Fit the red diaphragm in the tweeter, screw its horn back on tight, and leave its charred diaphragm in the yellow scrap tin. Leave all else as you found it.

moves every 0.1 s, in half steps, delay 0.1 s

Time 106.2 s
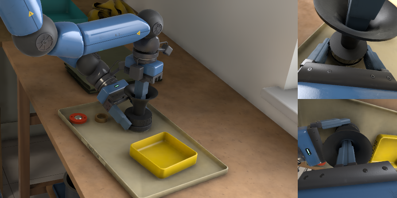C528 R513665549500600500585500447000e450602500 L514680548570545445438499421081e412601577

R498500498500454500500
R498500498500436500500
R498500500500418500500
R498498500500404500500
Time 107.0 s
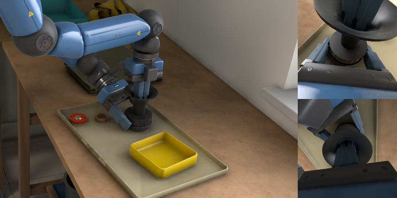C528 R513665549500600501579499561005e450602500 L514680548570545445438499421081e412601577

R498498500500392500500
R498500498500394500500
R498500498500394500500
R498500498500392500500
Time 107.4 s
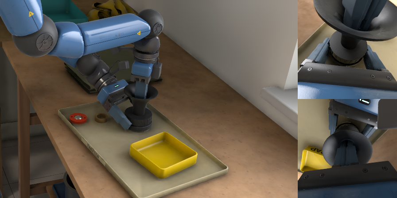C528 R513665549500600501510499600005e450602500 L514680548570545445438500421081e412601577

R498500498498392500500
R498500498500394500500
R498500498500392500500
R498500498500392498500
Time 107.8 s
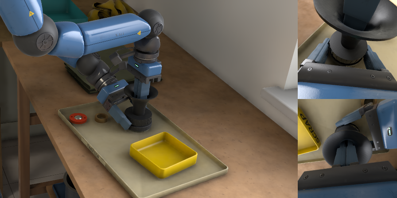C528 R513665549500600501434499575005e450602500 L514680548570545445438500421081e412601577

R498500498500394500500
R498500498500394500500
R498500498500392500500
R498500498500392500500
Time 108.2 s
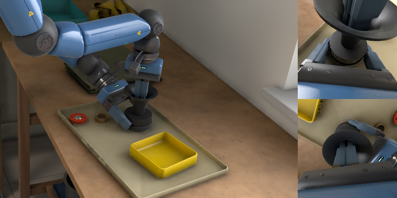C528 R513665549500600501400500502005e450602500 L514680548570545445438500421081e412601577

R498498498500394500500
R498498498500392500500
R500498498500392500500
R500496498500394500500
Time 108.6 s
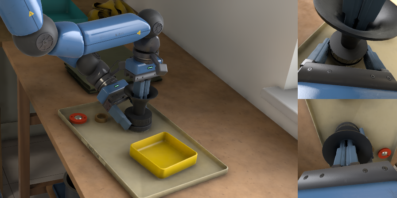C528 R513665549500600500430500428005e450602500 L514680548570545445438500421081e412601577

R500494498500394500500
R500494498500392500500
R500492500500402500500
R498492500500424500500
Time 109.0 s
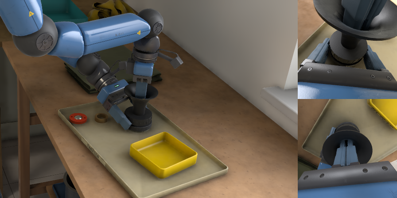C528 R513665549500600500504500400005e450602500 L514680548570545445438500421081e412601577

R498492500500450500500
R498492500500478500500
R498492500500494500500
hold
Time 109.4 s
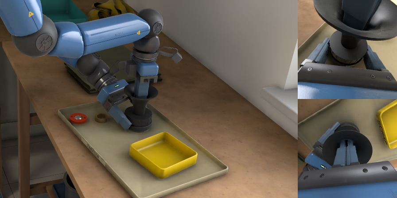C528 R513665549500600500534500406005e449602500 L514680548570545445438500421081e412602577

R500492500
hold
R500490500500502500495
hold
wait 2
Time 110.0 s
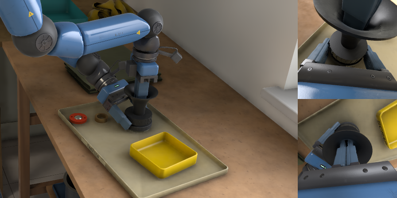C528 R513664549500600500535500406001e449602500 L514680548570545445438500421081e412601577

hold
hold
R500498500500504500500
R498494500500510500500
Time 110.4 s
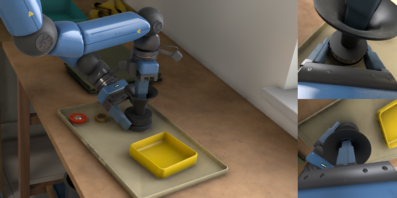C528 R513663549500600500534500406000e450602500 L514680548570545445438499421081e412601577

R498492500500518500500
R498494498500528500500
R500494500500544500500
R500496500500566500500
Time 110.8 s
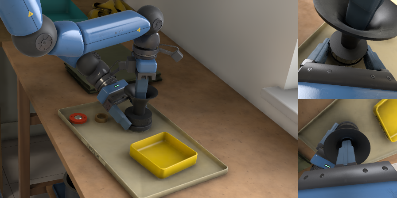C528 R513662549500600500517500401000e449602500 L514680548570545445438499421081e412601577

R500498500500584500500
R498498500500596500500
R498498500500604500500
R500500498500608500500
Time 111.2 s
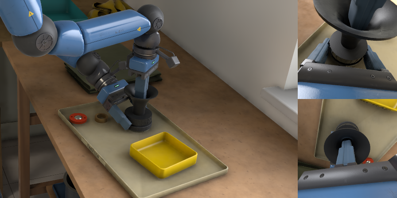C528 R513662549500600500452500412000e450602500 L514680548570545445438499421081e412601577

R500500498500608500500
R500498500500608500500
R498498500500608500500
R498498500500608500500
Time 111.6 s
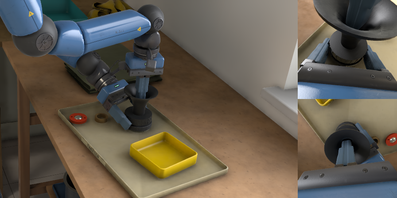C528 R513662549500600500403500476000e450602500 L514680548570545445438499421081e412601577

R498500500500608500500
R500500500502608500500
R500498500502608500500
R498498500500608500500
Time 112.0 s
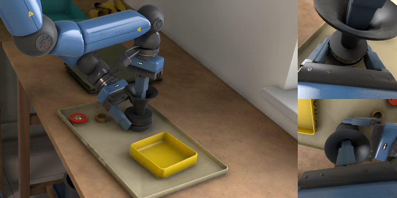C528 R513662549500600500417500555000e450602500 L514680548570545445438499421081e412601577

R498498500500608500500
R500500500500608500500
R500500498500608500500
R500498498500608500500
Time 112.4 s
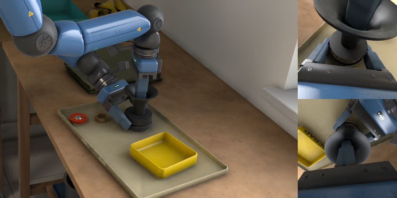C528 R513662549500600500485500599000e450602500 L514680548570545445438499421081e412601577

R498498500500608500500
R498498500502608500500
R498500500502608500500
R500500500500608500500
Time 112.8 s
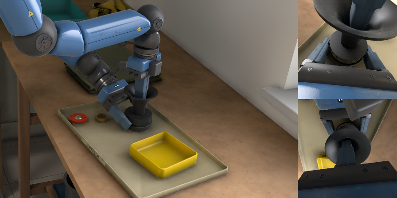C528 R513662549500600500562500578000e449602500 L514680548570545445438499421081e412601577

R500498500500608500500
R498498500500608500500
R498500498500604500500
R500500500500596500500
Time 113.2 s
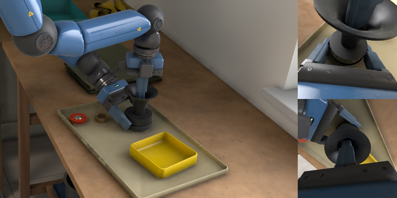C528 R513662549500600500600500507000e450602500 L514680548570545445438499421081e412601577

R500502500500582500500
R498506500500560500500
R498510498500540500500
R498510500500528500500
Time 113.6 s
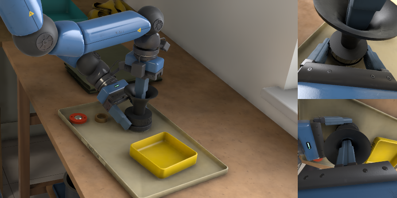C528 R513663549500600500589500454000e450602500 L514680548570545445438499421081e412601577

R500508500500516500513
R500504500500502500500
R500500498500486500500
R498500498502472500500
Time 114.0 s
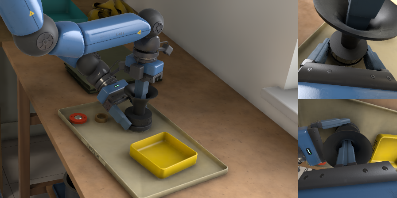C528 R513664549500600500585500447000e450602500 L514680548570545445438499421081e412601577

R498500498500456500500
R498500500500436500500
R500500500500420500500
R498500500500406500500
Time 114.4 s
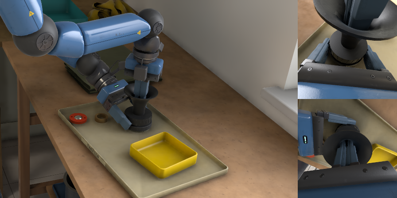C528 R513664549500600500599500484005e450602500 L514680548570545445438499421081e412601577

R498500498500396498500
R498500498500392500500
R498500500500392500500
R498500500500392500500
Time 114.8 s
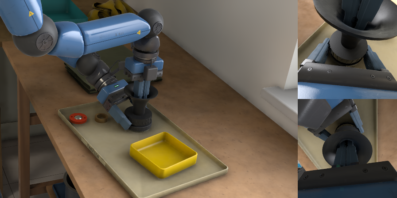C528 R513664549500600500581500559005e450602500 L514680548570545445438499421081e412601577

R498500500500392500500
R498500498500394500500
R498500498500394500500
R498500498500392500500
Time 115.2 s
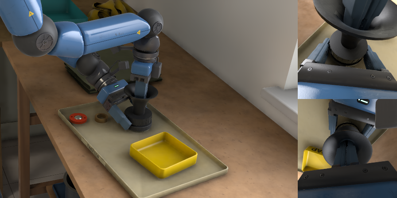C528 R513664549500600500512500599006e450602500 L514680548570545445438500421081e412601577

R498500498500392500500
R498500498500394500500
R498500498500394500500
R498500498500392500500
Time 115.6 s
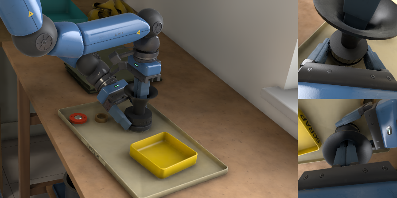C528 R513664549501600501435500576006e450602500 L514680548570545445438500421081e412601577

R498500498500392500500
R498500498498392500500
R498500498498392500500
R500500498500394500500
